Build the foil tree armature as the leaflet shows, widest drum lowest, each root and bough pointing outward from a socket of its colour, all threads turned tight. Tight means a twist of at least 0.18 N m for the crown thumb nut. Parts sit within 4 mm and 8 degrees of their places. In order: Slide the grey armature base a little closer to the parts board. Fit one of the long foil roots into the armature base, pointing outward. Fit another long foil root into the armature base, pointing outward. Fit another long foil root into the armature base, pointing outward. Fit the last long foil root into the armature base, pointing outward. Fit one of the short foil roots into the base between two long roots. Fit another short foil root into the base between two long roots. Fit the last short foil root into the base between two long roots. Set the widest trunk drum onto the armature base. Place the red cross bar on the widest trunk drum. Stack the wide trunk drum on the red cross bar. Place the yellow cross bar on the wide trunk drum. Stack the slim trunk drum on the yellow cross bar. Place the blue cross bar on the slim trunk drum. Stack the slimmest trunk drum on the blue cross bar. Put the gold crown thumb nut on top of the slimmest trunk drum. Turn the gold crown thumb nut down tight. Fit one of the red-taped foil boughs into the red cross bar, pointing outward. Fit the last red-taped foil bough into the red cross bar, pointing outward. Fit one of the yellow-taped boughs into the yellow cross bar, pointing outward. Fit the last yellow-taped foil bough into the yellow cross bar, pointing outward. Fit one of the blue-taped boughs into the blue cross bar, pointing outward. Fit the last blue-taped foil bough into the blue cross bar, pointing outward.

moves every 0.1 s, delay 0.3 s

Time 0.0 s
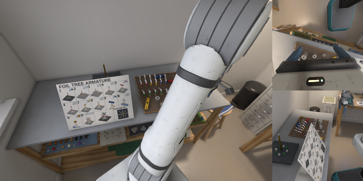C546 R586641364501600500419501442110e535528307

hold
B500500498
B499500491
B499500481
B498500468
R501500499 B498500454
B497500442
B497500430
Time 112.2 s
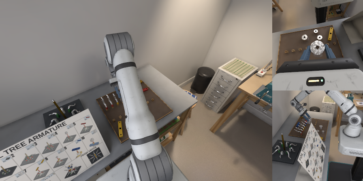C546 R478663391531572438411500455048e484564358

R442481498500516500500
R442481498500516501500
R442480497500516501500
R441480497500517501500
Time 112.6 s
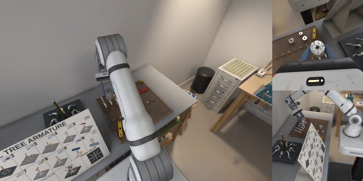C546 R455655390517572433403500475048e478565356

R441480498499517500500
R442481498499517501500
R442481498499517501500
R441480498500517500500
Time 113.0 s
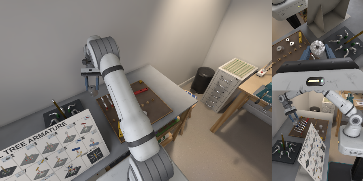C546 R431647389502573431400499497048e471566354

R442481497499518500500
R449485497499518500500
R460490497499517500500
R474496494499513500500
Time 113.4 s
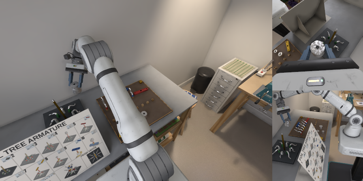C546 R411640388488572432401499516048e465570353

R486502493499508500500
R495503494
R499502498
hold
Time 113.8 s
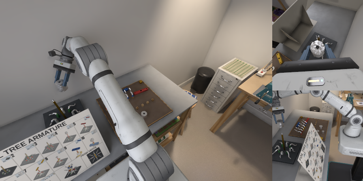C546 R392634386473571435408500538048e461570350

hold
hold
R496500490
R492501481
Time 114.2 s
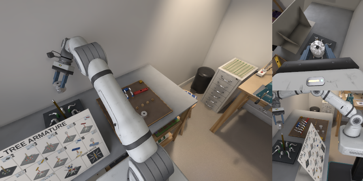C546 R390635384470571436410500543048e461569349

R488501473
R488500473
R489501476
R491501480500501500500
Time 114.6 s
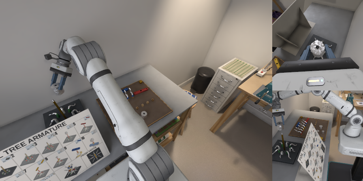C546 R388636379470571436409500543048e460567348

R494502485
R496502490
R498503494
R499503497
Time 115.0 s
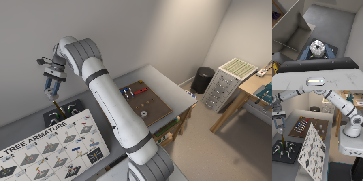C546 R383636370469571436410500543048e459563342

R500504499
R500505500
R500506500
R500505500
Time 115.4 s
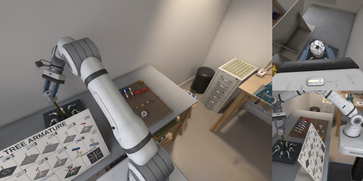C546 R383638368469571436410500543048e458562341

R500503499
hold
hold
hold
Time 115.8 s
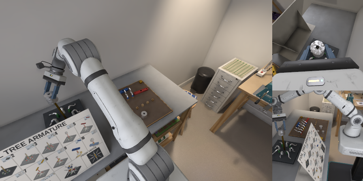C546 R382640368469571436410500543048e458563341

R501504500
R501509500
R501514500
R500517500
R500528499
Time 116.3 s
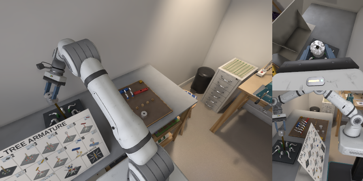C546 R382641368469571436410500543048e458563341

R500538500
R501549500
R501555500
R501557499
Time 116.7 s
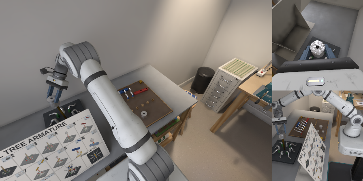C546 R382650368469571437410499543048e456566343

R501555500
R500549500
R500541500
R501527499
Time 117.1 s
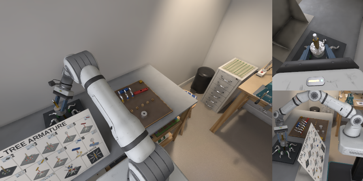C546 R382672368469571436410500543048e452576347

R501516499
R501507500
hold
hold
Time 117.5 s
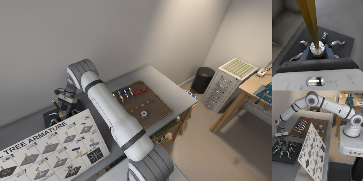C546 R382686368469571436410500543048e449587351

R500500500500500500500
hold
hold
hold
hold
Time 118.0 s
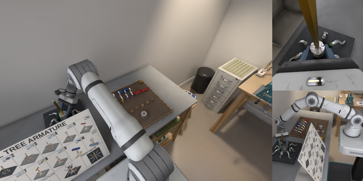C546 R382687368469570436410499543048e449588351

hold
hold
hold
R500500500500500500515
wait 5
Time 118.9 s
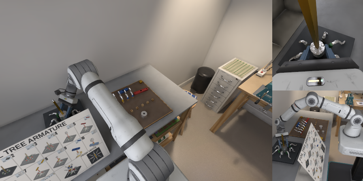C546 R382687368469570436410499543053e449588351

R501498501
R503493504501500499500
R505488507
R508483511501501499500
R514482514500503499500
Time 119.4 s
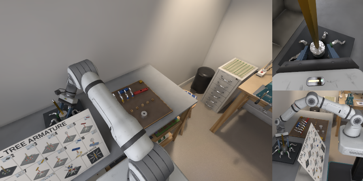C546 R383686368469570436410499543063e449588351

R527483520500505498500
R539485525500506497500
R547488529500506497500
R550491529500506497500
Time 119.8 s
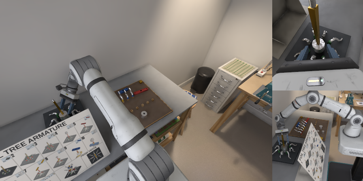C546 R387680373468571438411500546063e452584352

R551493528501506497500
R551494527501506498500
R552495527501506498500
R552496526501506497471
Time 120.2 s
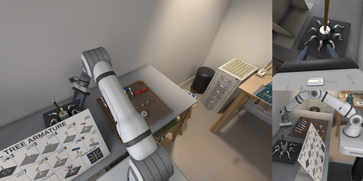C546 R403676383466573440415503552063e463577356

R552496526501506497500
R552496526501506498500
R553497526502506498500
R553497525502506498500
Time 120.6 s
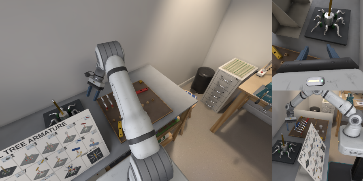C546 R424674394463574444420505560063e475573360

R553497524502507498500
R553498524502507498500
R554499525503507498500
R554500524503507498500
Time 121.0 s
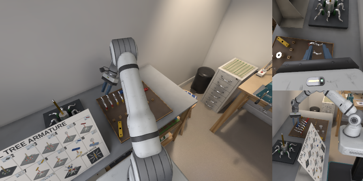C546 R448672406460577450426506567034e488571364

R554501524503507498500
R553503523503507498500
R553507523504507498500
R553512522504508498500
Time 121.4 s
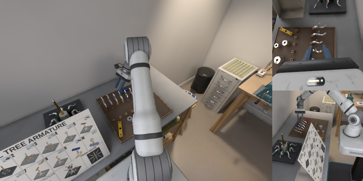C546 R469672416457579457434505575034e501570367

R552518522504508498500
R549522520503508498500
R542527517503508498500
R533529513503508499500
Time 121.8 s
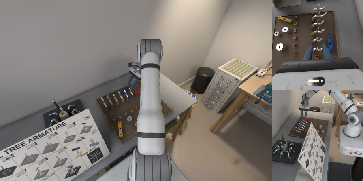C546 R488675425455582464441503581034e513573369

R520527508502506499500
R508522503
R502512501
R500504500
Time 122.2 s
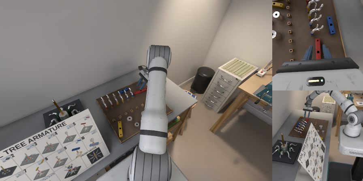C546 R507686432453584474452500587034e523582372

hold
hold
hold
R500503501500501500500
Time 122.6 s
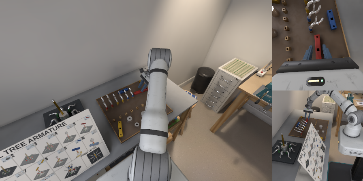C546 R508691433453585475453500588034e525585374

R501507501
R501511501
R501512500
R501511500
R501508500
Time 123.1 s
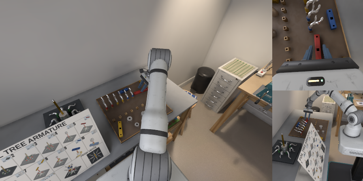C546 R508691433453585475453500588034e525586374

R500505500
R500503500
hold
hold
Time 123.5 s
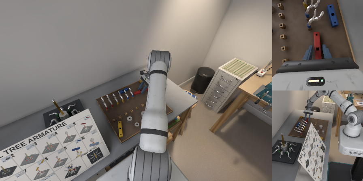C546 R508696433453585475453500588034e525589375

R500499500500500500482
hold
hold
hold
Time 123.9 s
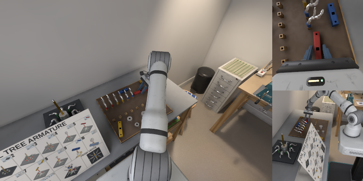C546 R508697433453585475453500588034e525590375

hold
hold
R500500500500500500494
hold
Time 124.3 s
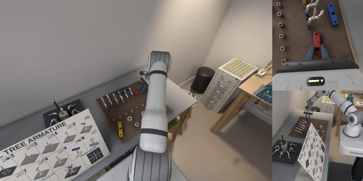C546 R508697433453585475453500588022e525590375

hold
R500491500
R501480500
R502466499
R501458497500500501500
R494454494500499502500
R486457489499499502500
R472462482499498501500
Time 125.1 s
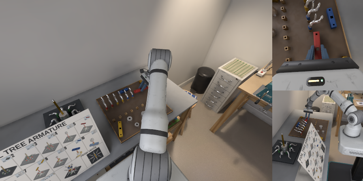C546 R508692433453585475454500589022e525585374

R462468477498498501500
R454473474
R452478472498498500500
R450480472
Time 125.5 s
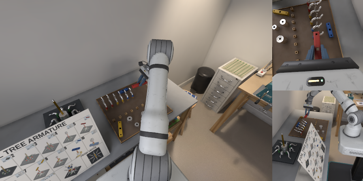C546 R503673429452584474452500588022e522572367

R450482471499498499500
R450483471
R450484471500498500500
R449484471
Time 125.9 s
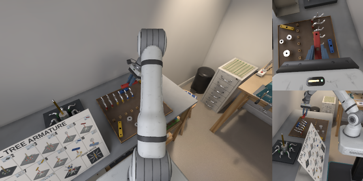C546 R484663418453583472450501587022e512559360

R449484471499498500500
R450485471
R450485471500499499500
R450485471500499500500
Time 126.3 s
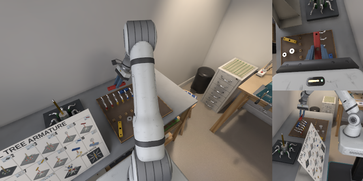C546 R464657406454584471448502586022e501551351

R450484470500499500500
R450486471500499500500
R450485471
R449486470501499500500
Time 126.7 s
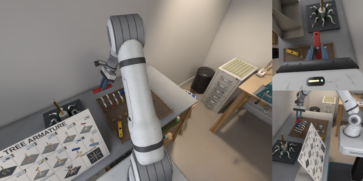C546 R443651394455584469447502585022e492545342

R449486470
R449488471501499500500
R449489472501499501500
R451493475
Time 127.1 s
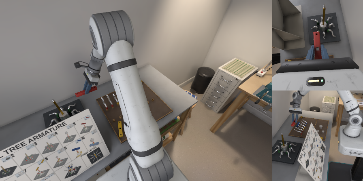C546 R423645382456584470446502584022e484541334

R454497480501499501500
R464504488
R475507496
R488507500
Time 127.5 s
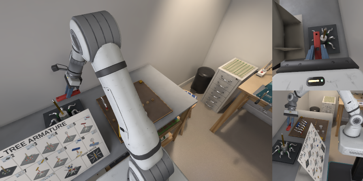C546 R405641372456585470445501583022e476540327

hold
hold
hold
hold
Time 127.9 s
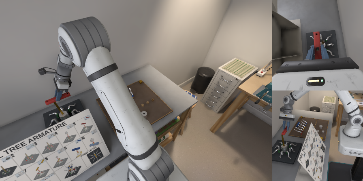C546 R391643368456585470444500583022e470543327

hold
R492499500
R484500501
R480501502
R483500502500499500500
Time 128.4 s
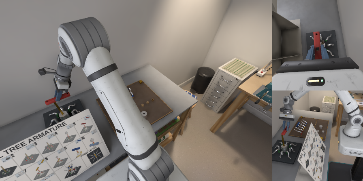C546 R391643368456585470444500583022e470543327

R487499501
R491500501
R495501500
R498501500
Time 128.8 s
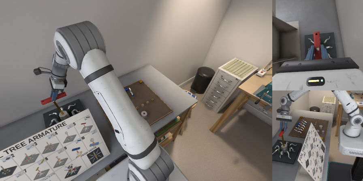C546 R385643368456585470444500583022e466546328

R499502500
R500504500
R500506500
R500506500
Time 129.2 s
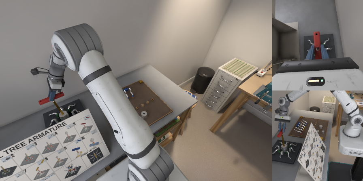C546 R382644368456585470443500582022e464547329

hold
hold
hold
hold
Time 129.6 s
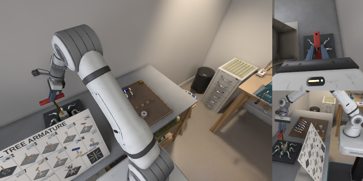C546 R382646368456585470443500582022e464548329

hold
R500504500
R501509500
R501513500
R500515500
R500524500
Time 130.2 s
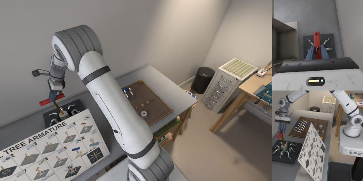C546 R382646368456585470443500582022e463549330

R500536500
R501547499
R501552499
R501548499
